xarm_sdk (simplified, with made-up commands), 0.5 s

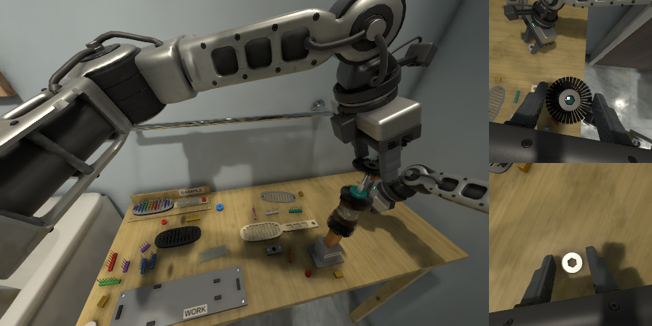R 588 -258 787, 25 43 -87, 87 -50 0, 40. L 407 -150 1079, 14 -48 -87, -96 -28 0, 57. Base. Camera 126 18 1246, 80 17 -58, 21 -98 0
right.set_servo_cartesian([588.4, -258.2, 786.9, 180.0, -30.1, 60.1])
right.set_gripper_position(305)
left.set_servo_cartesian([407.2, -149.9, 1079.1, 179.8, -29.7, -73.4])
left.set_gripper_position(439)
base.move(0.0, 0.0, 0.0)

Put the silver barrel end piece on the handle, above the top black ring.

right.set_servo_cartesian([589.0, -257.9, 776.3, 179.8, -30.1, 60.1])
right.set_gripper_position(205)
left.set_servo_cartesian([407.4, -151.1, 1042.9, 179.9, -29.9, -73.3])
left.set_gripper_position(409)
base.move(0.0, 0.1, 0.0)
